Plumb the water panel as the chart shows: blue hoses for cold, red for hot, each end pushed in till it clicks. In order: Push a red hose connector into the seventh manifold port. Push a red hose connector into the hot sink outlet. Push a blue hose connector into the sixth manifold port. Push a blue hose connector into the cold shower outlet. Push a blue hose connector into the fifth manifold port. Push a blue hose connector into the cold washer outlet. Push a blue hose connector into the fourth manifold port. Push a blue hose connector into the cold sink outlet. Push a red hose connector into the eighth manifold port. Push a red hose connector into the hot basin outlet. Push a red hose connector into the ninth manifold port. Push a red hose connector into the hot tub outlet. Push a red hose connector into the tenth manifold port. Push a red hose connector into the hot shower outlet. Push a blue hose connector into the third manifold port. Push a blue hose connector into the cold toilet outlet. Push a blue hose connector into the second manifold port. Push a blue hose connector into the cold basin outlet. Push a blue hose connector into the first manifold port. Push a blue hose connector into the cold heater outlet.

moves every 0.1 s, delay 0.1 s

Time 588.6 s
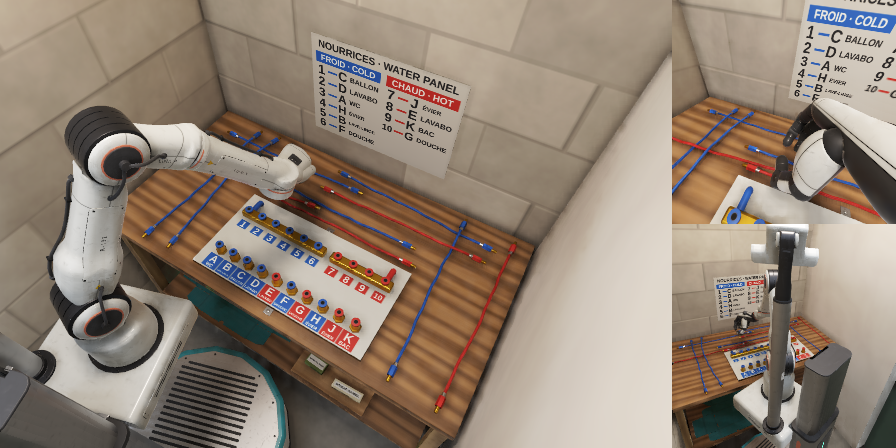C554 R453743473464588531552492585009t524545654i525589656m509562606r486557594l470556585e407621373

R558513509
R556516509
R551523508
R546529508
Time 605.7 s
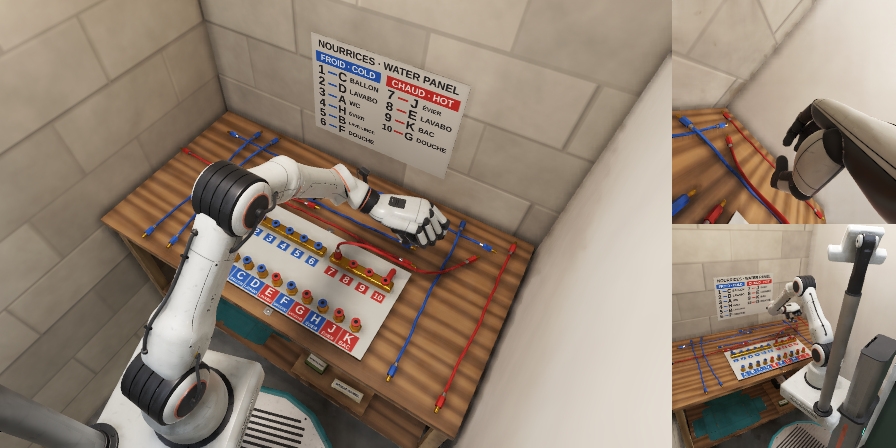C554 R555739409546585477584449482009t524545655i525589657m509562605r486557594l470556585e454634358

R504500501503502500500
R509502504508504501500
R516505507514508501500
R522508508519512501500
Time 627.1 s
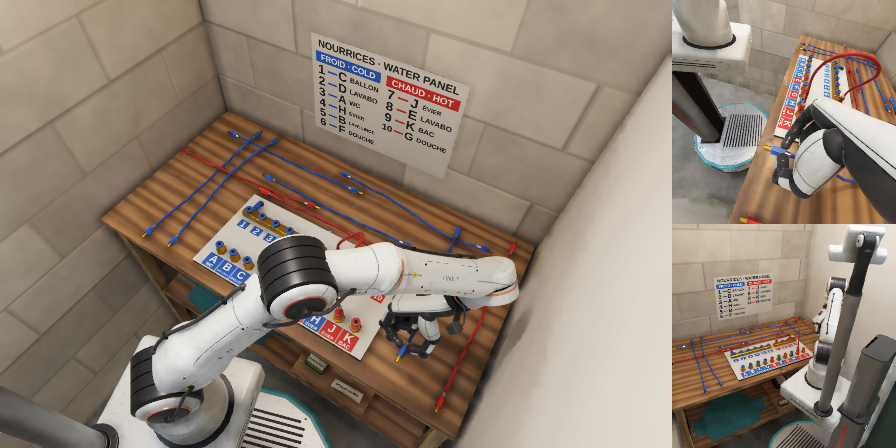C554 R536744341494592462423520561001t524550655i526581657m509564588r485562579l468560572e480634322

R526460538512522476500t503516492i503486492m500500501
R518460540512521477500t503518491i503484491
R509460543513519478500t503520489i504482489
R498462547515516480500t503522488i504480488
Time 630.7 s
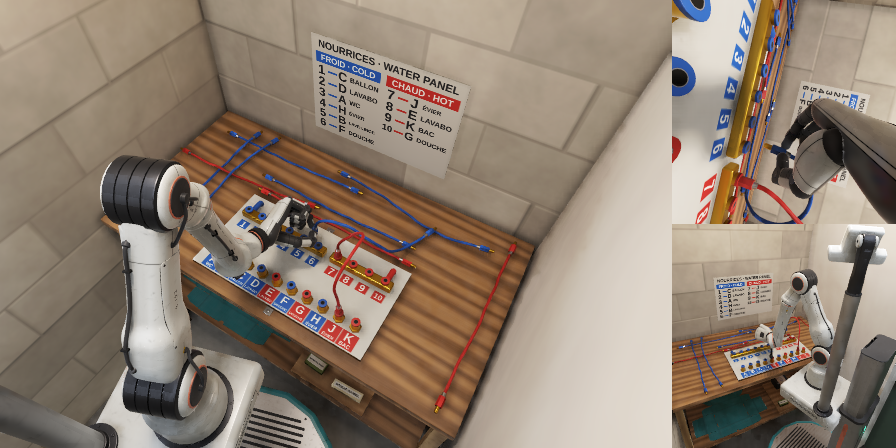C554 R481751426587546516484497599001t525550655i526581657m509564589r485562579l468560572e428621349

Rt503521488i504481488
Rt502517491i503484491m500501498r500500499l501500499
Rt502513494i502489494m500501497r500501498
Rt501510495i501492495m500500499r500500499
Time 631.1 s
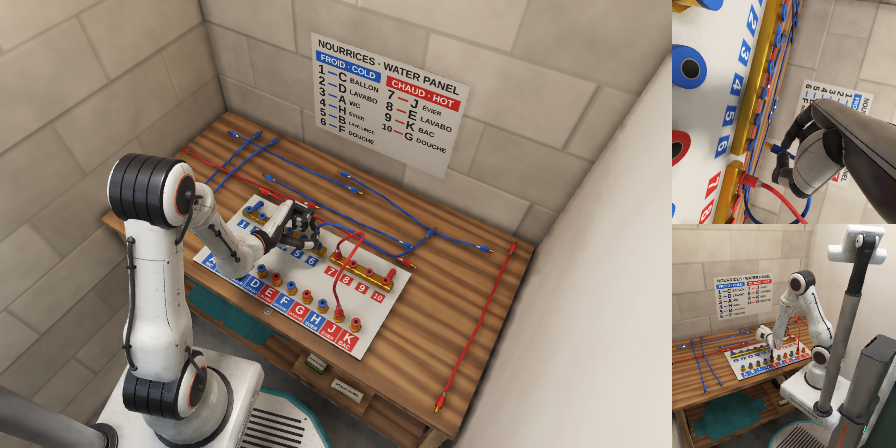C554 R482753426587546515484497599000t525551654i526580657m509564589r486562579l468560571e428622351

Ri502492496l501500501
Rr500500501
R501499498
hold
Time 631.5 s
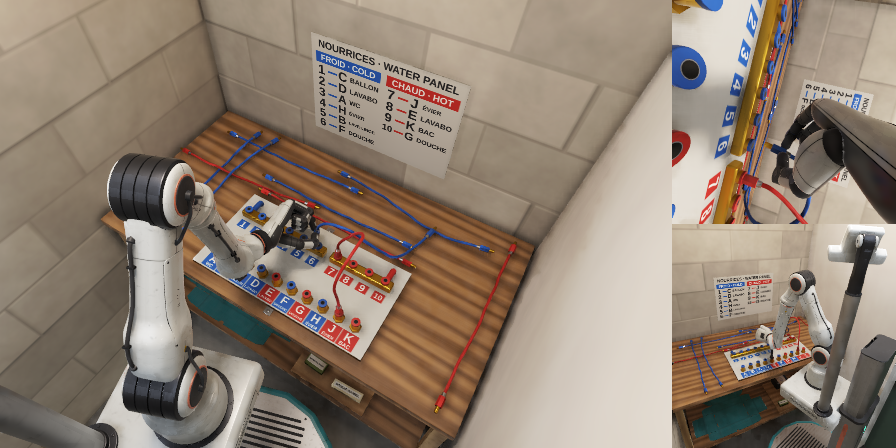C554 R482753426587546515484497599000t525551654i526580657m509564587r486562578l469560571e428622351

hold
hold
R500500499500500498500
R500502499500500495500
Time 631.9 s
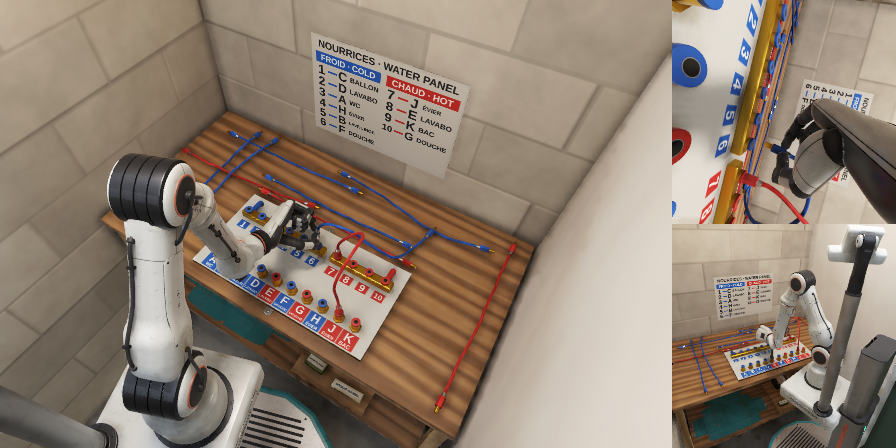C554 R482753426587546515484497599000t525551654i526580657m509564587r486562579l469560572e429622351

R500504498500500493500
R500505498499500490500t501511495i501490495m500500501r500499500
R500505498499501489500
R500505498500501489500t502513493i502488493m500500501
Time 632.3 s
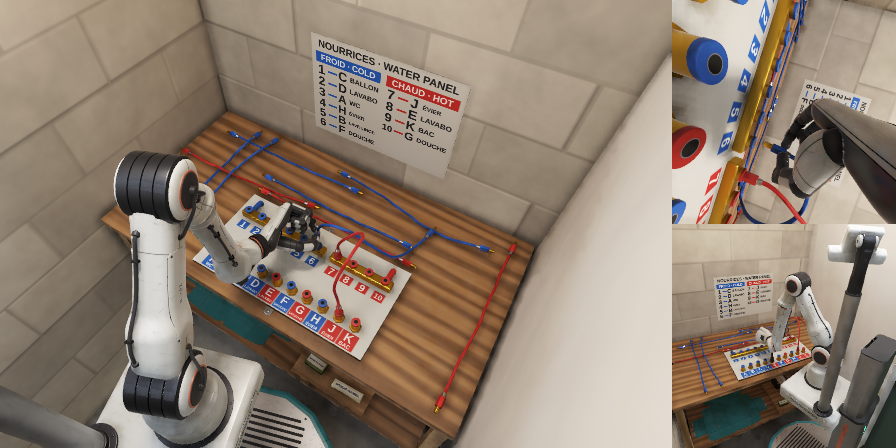C554 R483754425592537515484499599000t525551654i526580657m509564588r486562579l469560572e428626357

R500504498500500491500t502516492i503486492
R500503498499500494500t502518491i503484491
Rt503520489i504482489
R500499499500500499500t502516491i503485492r499501499
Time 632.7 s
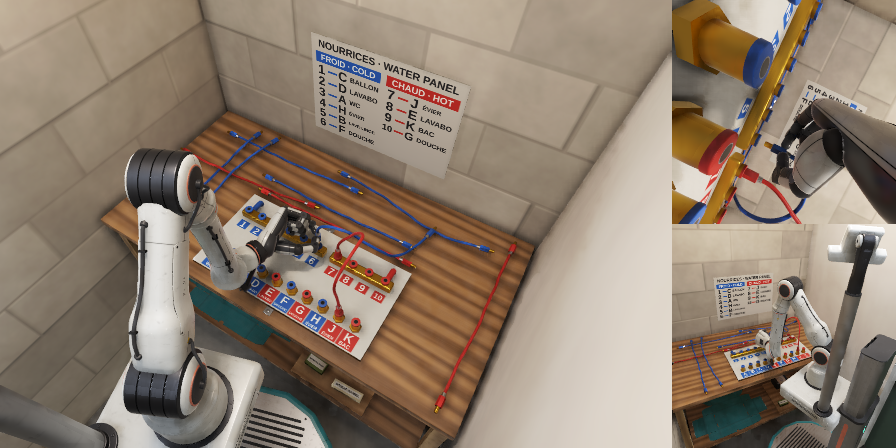C554 R483755425596525515485502599000t525551654i526580657m509564589r486561579l469560572e426632364

Rt502512494i502489495m500501498r499501498l500500499
Rt502510495i502492496m500500499
Rr500500499
R500501499m500499501r500500501l501500501
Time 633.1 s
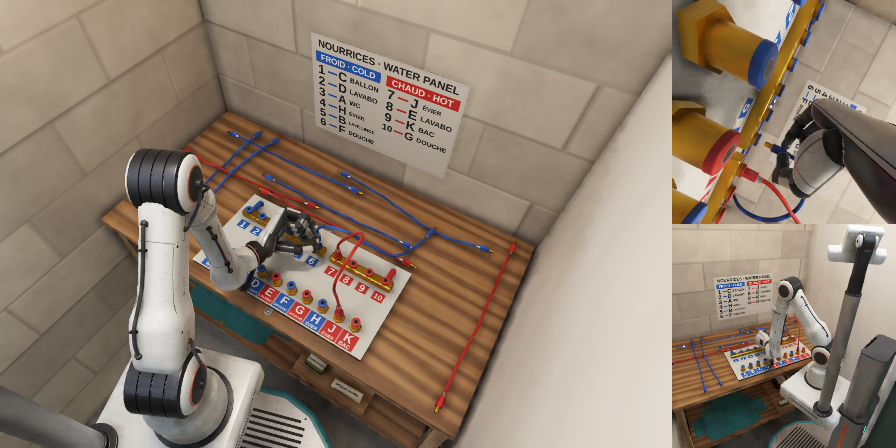C554 R483755425596525515484502599000t525551654i526580657m509565587r485562578l468560571e426632365

R500503499499500500500
R500504499
R500505499499500500500
R500506499
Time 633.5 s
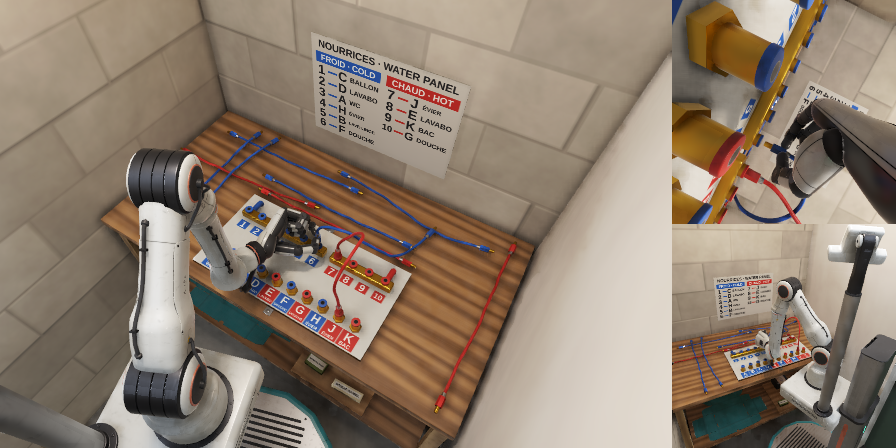C554 R483756425596525514485503599000t525551654i526580657m509564588r485562579l468560572e426633365

R500506499
R501504499
R501502499
Rt501512494i501489494m500500501
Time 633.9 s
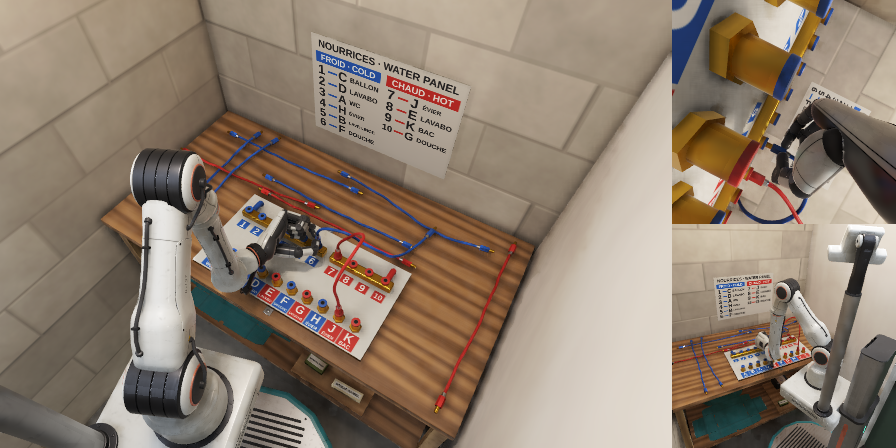C554 R483759425596525514485503599000t525551654i526580657m509564588r485562579l468560572e427635368

R500501499t502514493i502487493
Rt502517491i503485491
Rt503519490i504483490
R501501499500500501500t503522488i504480488
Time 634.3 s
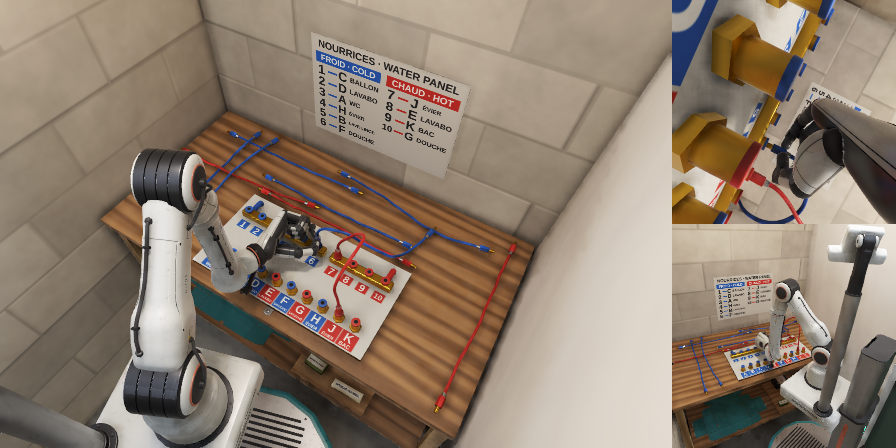C554 R483759425596525514485503599000t525551654i526580657m509564589r485562579l468560572e426635368

R501504497500500504500i501478486
R500506495502500506500
R500506497505500507500t506521488
R501508499507500507500
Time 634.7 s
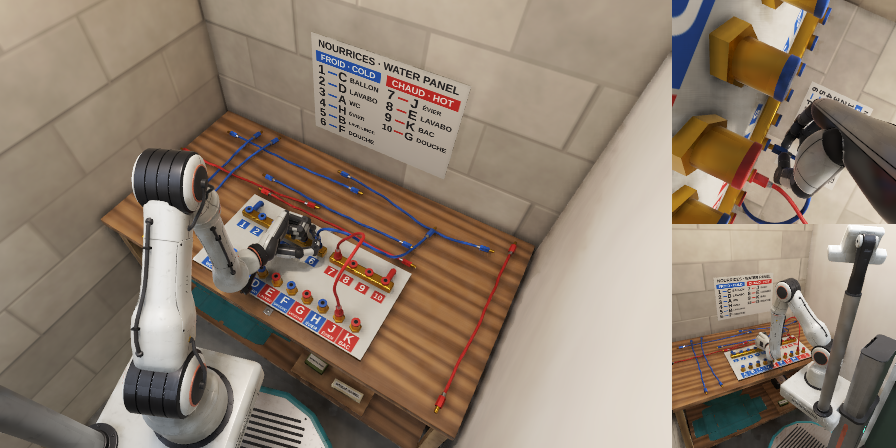C554 R483761425595529515484501599000t522552654i526580657m509564589r485562579l468560572e427635367

R501510499507500505500
R500511499504501503500t506521488
R500511500
R500507500499500501500
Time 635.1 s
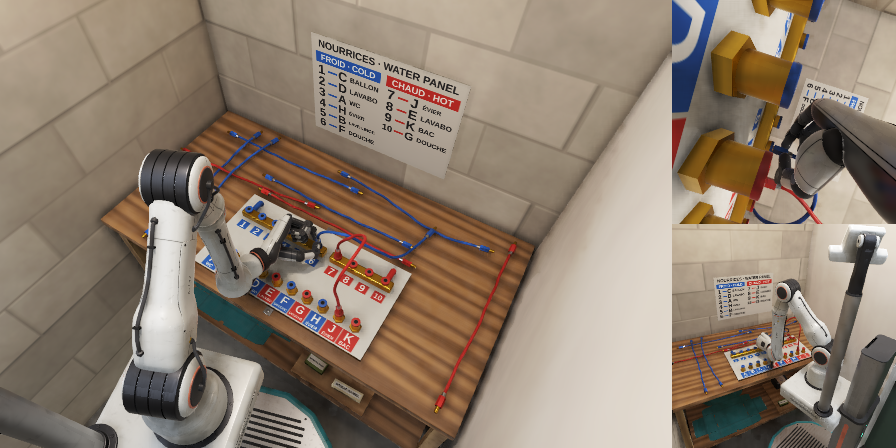C554 R483763425592534517485491598000t521551654i526580657m509564589r485562579l468560572e429637369

R500501500495499500500
R500497500492499499500
R500496500494499499500
hold
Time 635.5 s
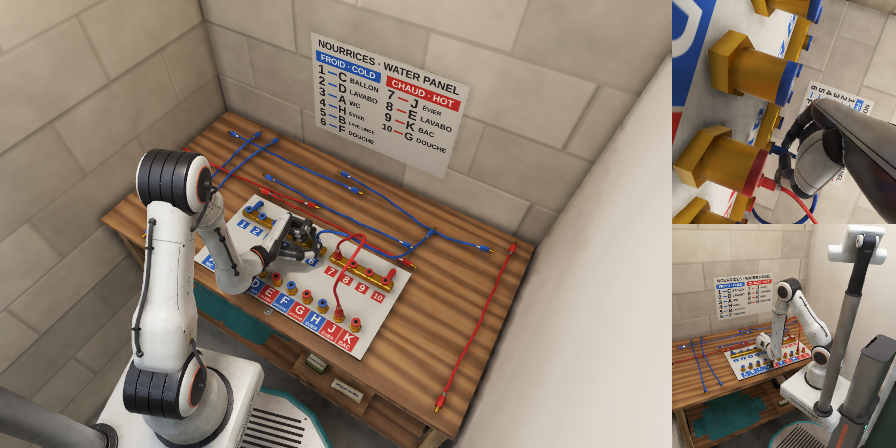C554 R483763425592535515484498599000t521551654i526580657m509564589r485562579l468560572e429634366

R499497499
hold
Rt503516492i503484490
R499498499t501506498i501494497
R500499499t500499500i500501500
R499499499t500498500
